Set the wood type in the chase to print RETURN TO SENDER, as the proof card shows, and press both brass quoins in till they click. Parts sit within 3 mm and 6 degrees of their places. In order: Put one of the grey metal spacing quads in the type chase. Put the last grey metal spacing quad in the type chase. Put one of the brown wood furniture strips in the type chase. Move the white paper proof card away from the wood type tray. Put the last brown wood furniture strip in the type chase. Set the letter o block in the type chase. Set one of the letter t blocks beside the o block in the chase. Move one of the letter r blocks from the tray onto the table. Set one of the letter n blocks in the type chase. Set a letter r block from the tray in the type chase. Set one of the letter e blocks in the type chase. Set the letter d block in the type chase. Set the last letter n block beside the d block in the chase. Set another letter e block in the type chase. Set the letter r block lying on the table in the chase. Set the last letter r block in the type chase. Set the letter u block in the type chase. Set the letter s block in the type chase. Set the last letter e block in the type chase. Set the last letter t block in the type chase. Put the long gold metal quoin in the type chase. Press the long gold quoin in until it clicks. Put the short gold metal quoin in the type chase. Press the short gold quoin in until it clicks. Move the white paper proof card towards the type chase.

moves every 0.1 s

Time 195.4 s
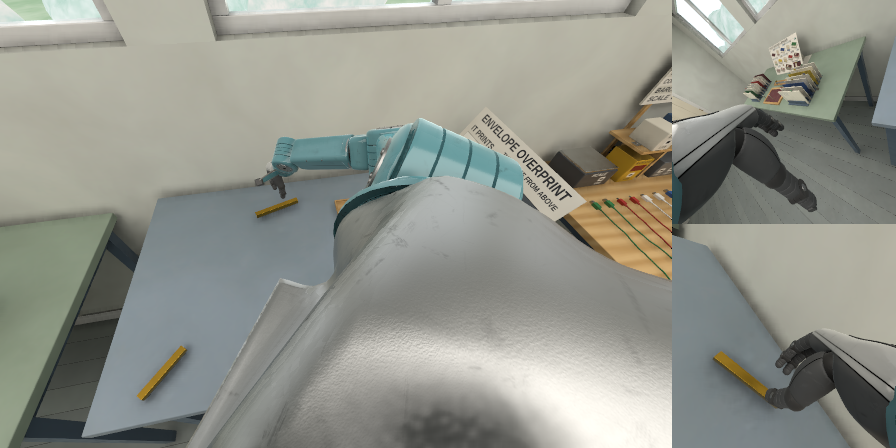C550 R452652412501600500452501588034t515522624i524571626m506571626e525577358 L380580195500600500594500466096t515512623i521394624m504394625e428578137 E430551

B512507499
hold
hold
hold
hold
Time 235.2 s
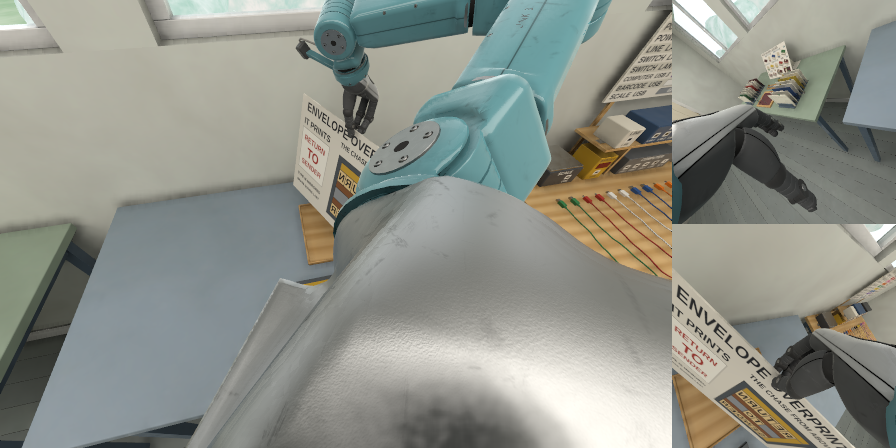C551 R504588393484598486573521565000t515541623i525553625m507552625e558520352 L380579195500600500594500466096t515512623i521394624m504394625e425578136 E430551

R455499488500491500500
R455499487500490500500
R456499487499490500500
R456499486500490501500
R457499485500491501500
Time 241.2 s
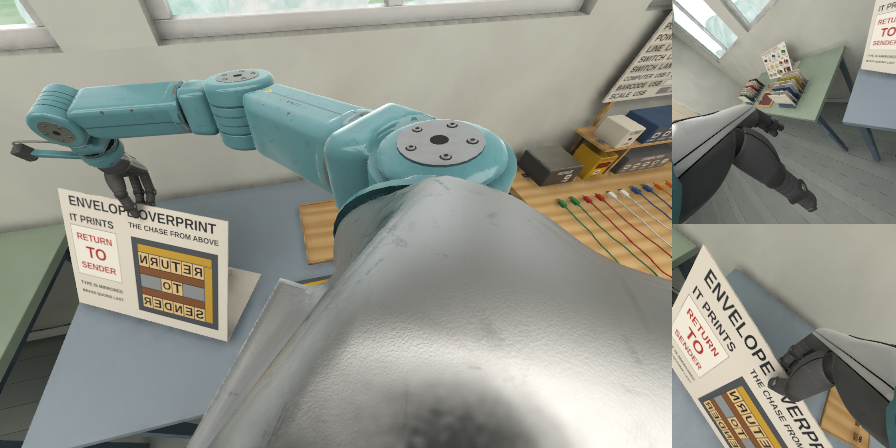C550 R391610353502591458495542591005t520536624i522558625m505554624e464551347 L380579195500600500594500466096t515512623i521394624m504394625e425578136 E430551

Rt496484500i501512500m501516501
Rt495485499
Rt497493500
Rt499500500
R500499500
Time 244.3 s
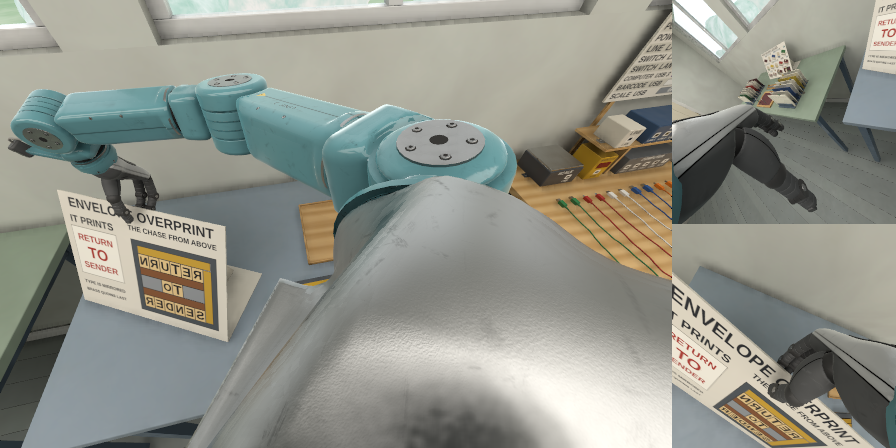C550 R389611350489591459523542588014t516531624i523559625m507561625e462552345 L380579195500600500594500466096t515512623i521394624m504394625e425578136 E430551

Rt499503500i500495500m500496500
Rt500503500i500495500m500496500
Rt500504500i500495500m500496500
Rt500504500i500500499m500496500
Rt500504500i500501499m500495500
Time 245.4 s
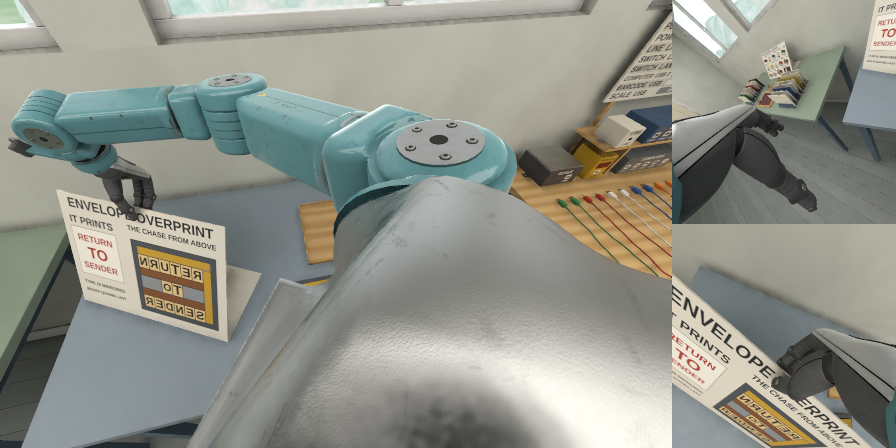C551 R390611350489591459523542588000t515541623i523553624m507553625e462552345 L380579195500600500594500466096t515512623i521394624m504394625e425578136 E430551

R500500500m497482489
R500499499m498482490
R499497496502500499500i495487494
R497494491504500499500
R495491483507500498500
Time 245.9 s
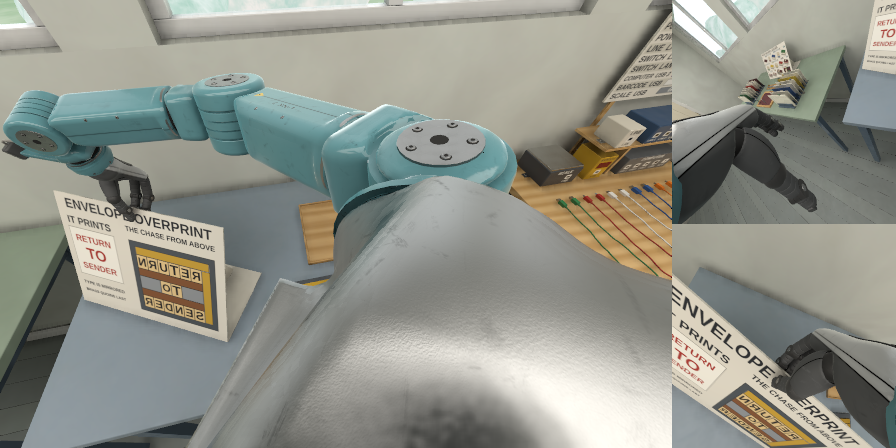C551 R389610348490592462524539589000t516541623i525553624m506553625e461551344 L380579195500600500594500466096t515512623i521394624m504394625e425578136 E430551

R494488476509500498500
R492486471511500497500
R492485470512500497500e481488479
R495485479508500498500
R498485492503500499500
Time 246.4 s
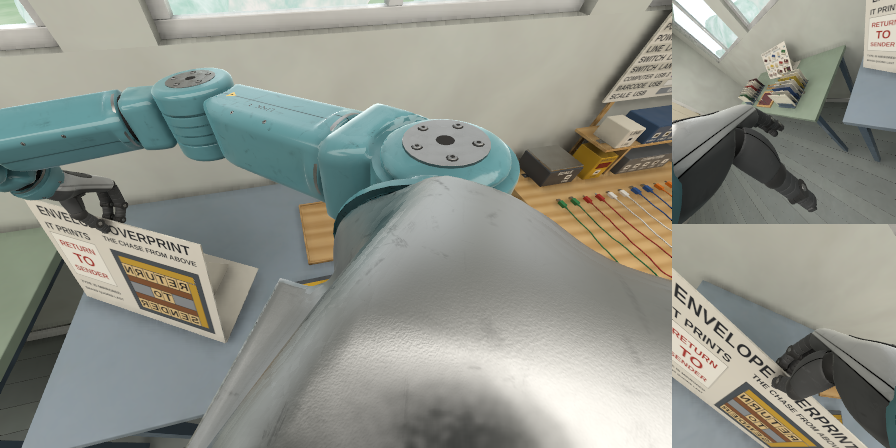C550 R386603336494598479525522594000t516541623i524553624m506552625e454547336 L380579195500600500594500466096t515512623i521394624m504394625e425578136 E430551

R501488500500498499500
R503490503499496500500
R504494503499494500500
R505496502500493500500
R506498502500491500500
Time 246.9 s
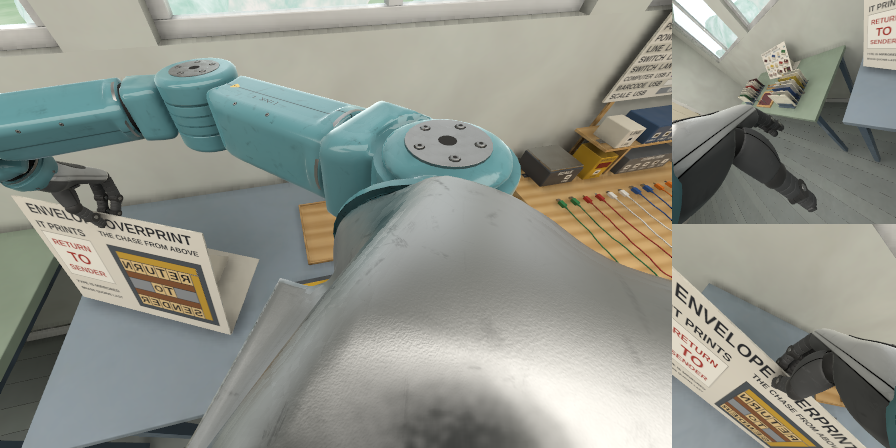C550 R387599336496598479517521596000t516541623i524553624m506552625e456545339 L380579195500600500594500466096t515512623i521394624m504394625e425578136 E430551

R506498503500490500500
R506499503500489500500
R506499502499489500500
R506500502499491500500
R505501502500493500500
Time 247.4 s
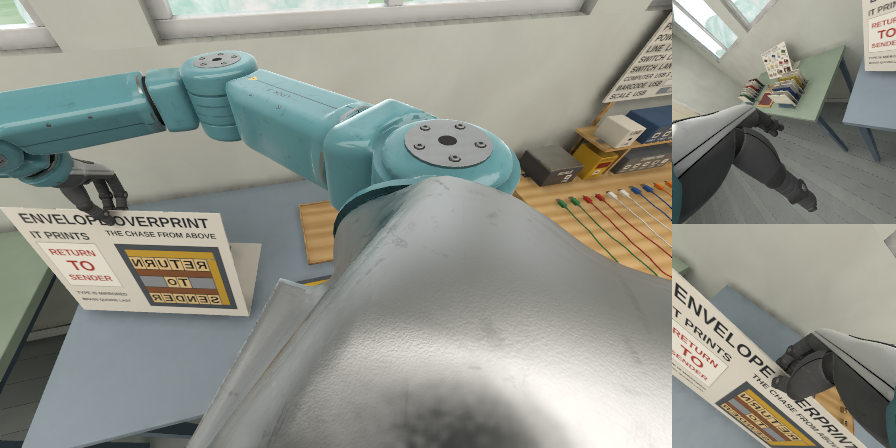C551 R391599338500598478499522598000t516541623i524553624m506552625e461545344 L380579195500600500594500466096t515512623i521394624m504394625e425578136 E430551

R503504501500495500500
R501506500
R501509500
R500511502499500500500
R500511511496499500500i496485493
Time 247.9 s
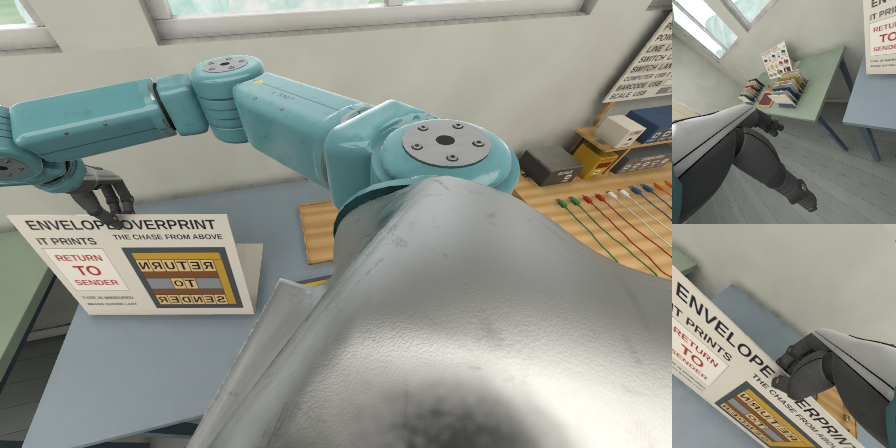C550 R391603338501598478495522597000t516541623i524553624m506552625e463547346 L380579195500600500594500466096t515512623i521394624m504394625e425578136 E430551

R499511521492500500500
R499511526489500500500
R499511527489500499500
R499510524490500500500
R499509519492500500500
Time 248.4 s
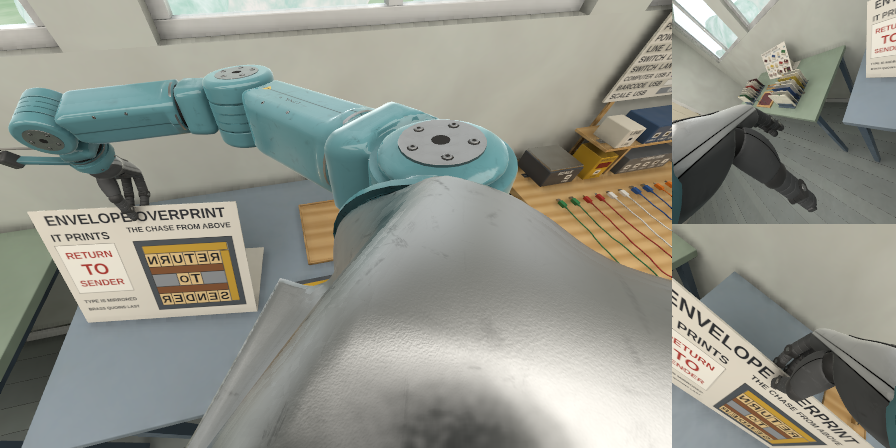C551 R391609349502593463495537593000t516540623i528551624m506551625e465551347 L380579195500600500594500466096t515512623i521394624m504394625e425578136 E430551

R499506511496500500500
hold
R500500500
hold
hold
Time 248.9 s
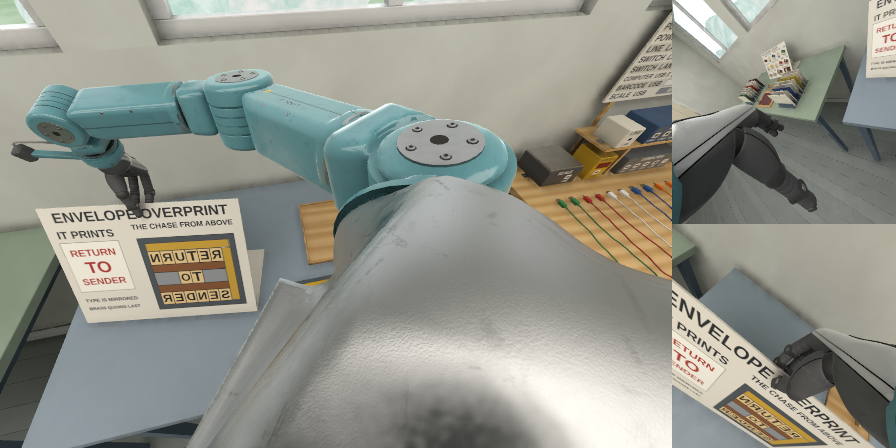C550 R391611353502591458495542591000t516540623i528551624m506552625e464551347 L380579195500600500594500466096t515512623i521394624m504394625e425578136 E430551

Rt502524489i493489495m499487493
R500500500t501509497i497497499m500495498
Rt500499500i501500500m501500500
Rt501499500i502501500m502501500
R500500499t500499499i502502499m500502499
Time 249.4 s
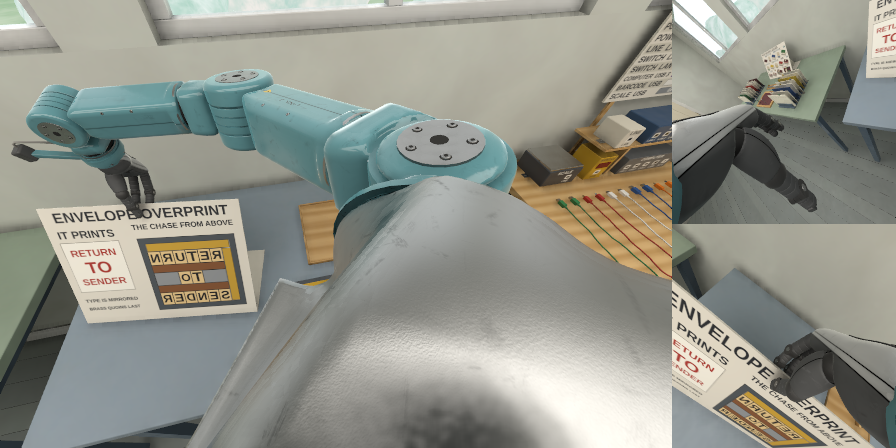C551 R391611353502591458495542591001t516537624i528553624m506553626e464551347 L380579195500600500594500466096t515512623i521394624m504394625e425578136 E430551

Rt500498499i501502499m500502499
Rt500494500i500506500m500508499
Rt500489501i498513501m500515500
Rt500485501i497520501m500518500
Rt500490501i497514501m500511501
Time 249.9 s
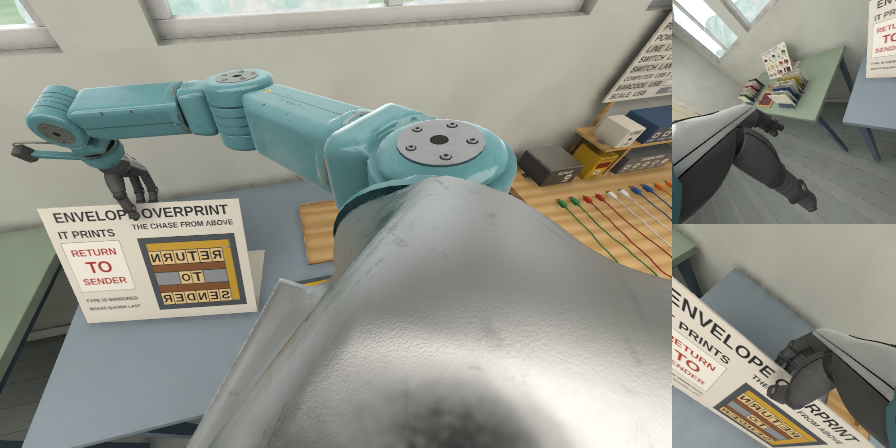C550 R391611353502591458495542591030t516525624i527570625m506571625e464551347 L380579195500600500594500466096t515512623i521394624m504394625e425578136 E430551

Ri497506500
Rt500498500i498500500
R500499501
R500495503i499500501
R500489506t500497500i500502501m500502500
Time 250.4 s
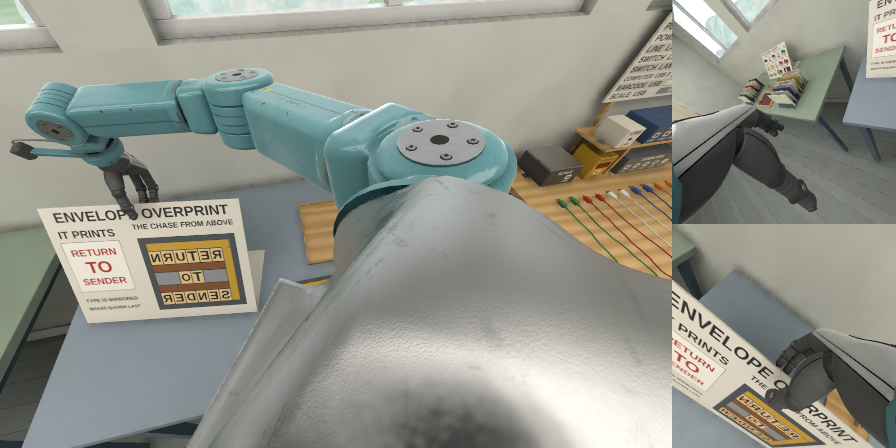C550 R391609353502591458495542591036t515522624i524573625m506572626e464551347 L380579195500600500594500466096t515512623i521394624m504394625e425578136 E430551

R499479512t500493500i500507500m500507499
R499471517i500506500m500507500
R499466520t500495500e496479499
R499467519
R499478512
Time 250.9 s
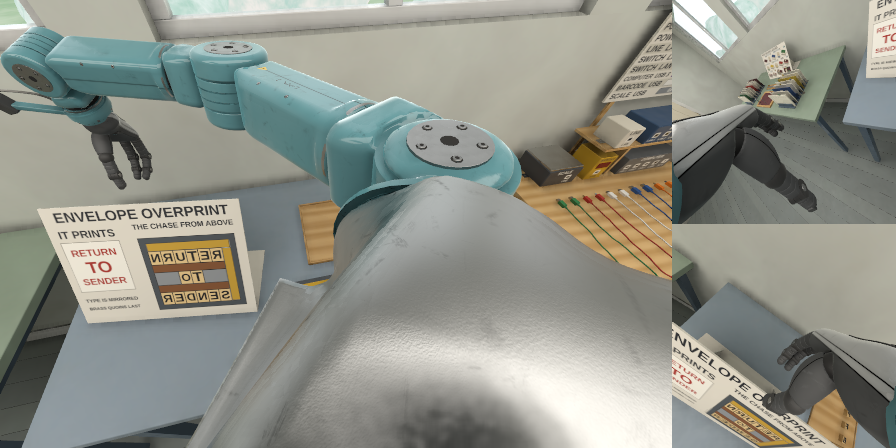C551 R390595362502591458495542591049t515515624i524579626m506580626e463543347 L380579195500600500594500466096t515512623i521394624m504394625e425578136 E430551

hold
hold
hold
R500500500
R500499499t500498500i500502500m500502500
R500493495500498499500t500492500i500508500m500507500
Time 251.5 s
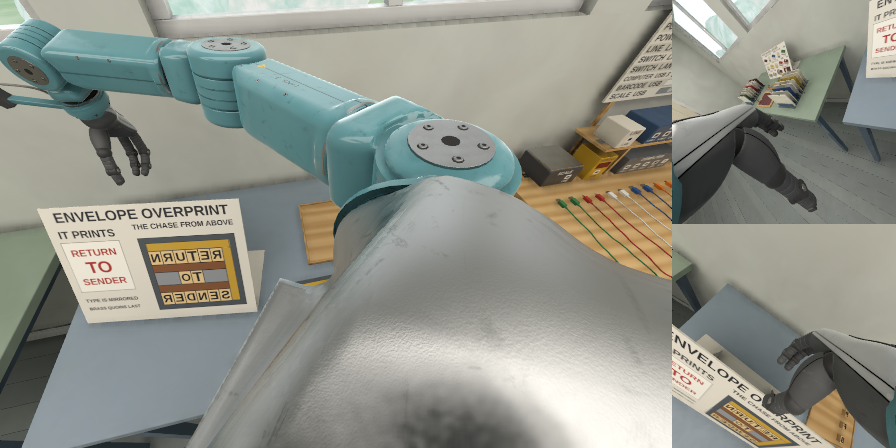C550 R390593362503591458495542591052t515513624i524580626m506581626e463542346 L380579195500600500594500466096t515512623i521394624m504394625e425578136 E430551

R501485489499496498500t500490500i500510500m500509500
R503476475499491497500
R504471462499486495500
R505472456498483493500
R505478456498483493500
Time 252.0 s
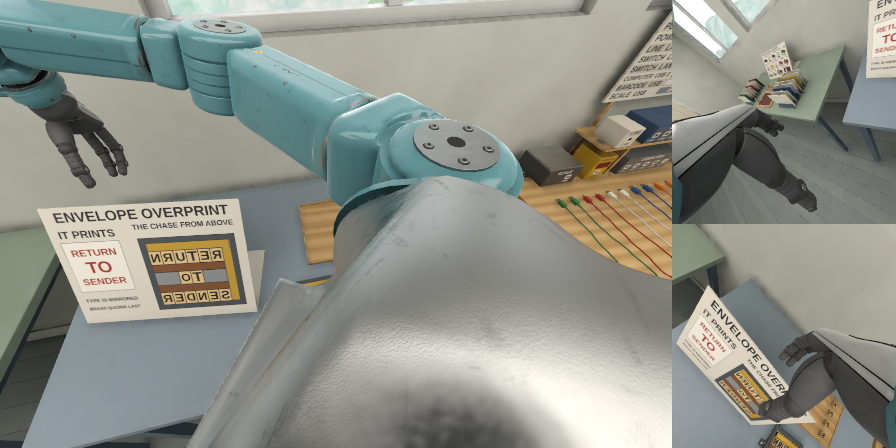C550 R393580346519589459479545587069t515504624i524589626m506589626e462537345 L380579195500600500594500466096t515512623i521394624m504394625e425578136 E430551

R503488466499487495500
R502498479499492496500
R501502490499496498500
hold
hold
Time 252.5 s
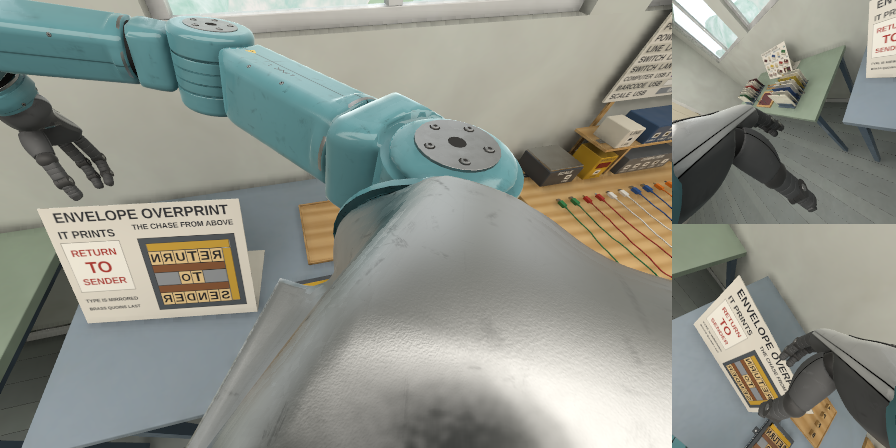C551 R394579338527588461472546584070t515504624i524589626m506589626e460536343 L380579195500600500594500466096t515512623i521394624m504394625e425578136 E430551

hold
hold
hold
hold
hold
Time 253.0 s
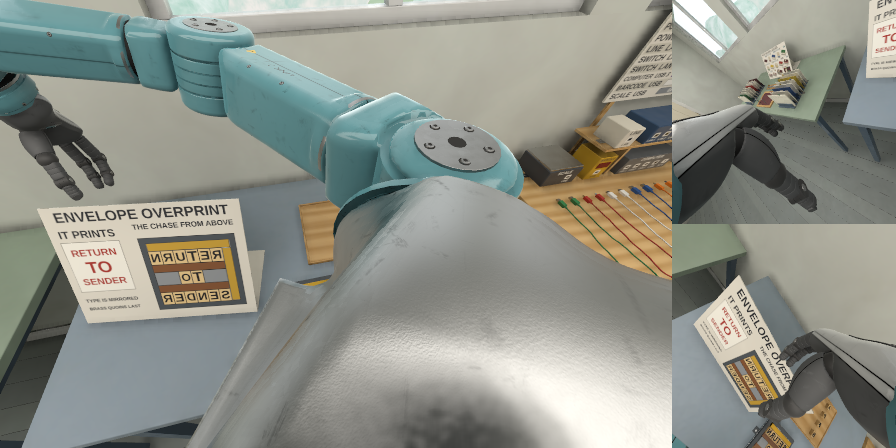C550 R394579338527588460472547584070t515504624i524589626m506589626e460536343 L380579195500600500594500466096t515512623i521394624m504394625e425578136 E430551

hold
hold
hold
hold
hold
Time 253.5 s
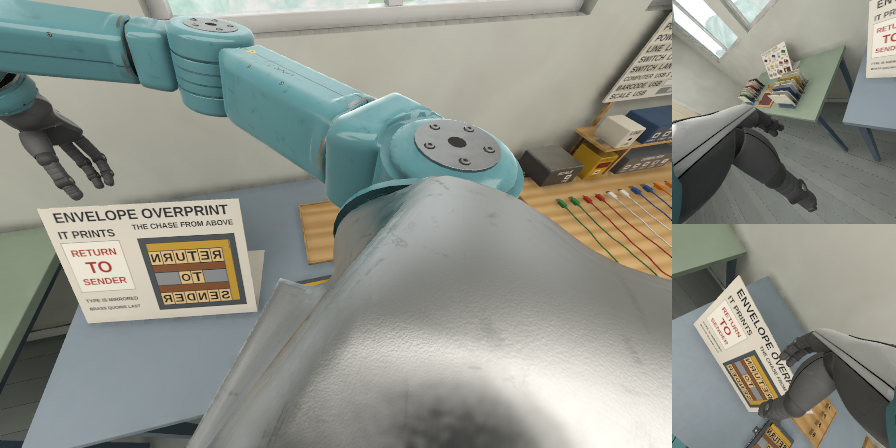C550 R394579338527588460472547584070t515504624i524589626m506589626e460536343 L380579195500600500594500466096t515512623i521394624m504394625e425578136 E430551

done
